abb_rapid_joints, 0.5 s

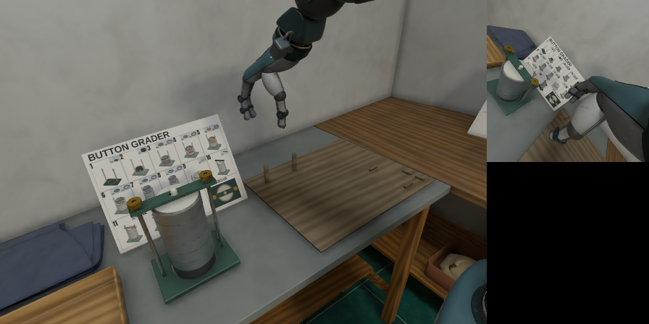R joints 3 -8 109 42 0, 516 -10 378, 0 0 -100, 100 -5 0, 70, tips 15 4 124, 24 89 125, 6 89 125. Torso joints 592. Base. Camera 177 376 586, 63 -58 -51, -72 -68 -11
MoveAbsJ [3.1,-8.4,109.2,42.4,0.0], vmax, fine, tool0;
g_MoveTo 70.2;
Set_thumb [15.1,4.0,124.3];
Set_index [24.0,89.2,125.0];
Set_middle [6.4,89.2,125.4];
Set_torso [591.8];
Set_base [0.0,0.0,0.0];

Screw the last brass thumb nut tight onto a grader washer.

Stop;
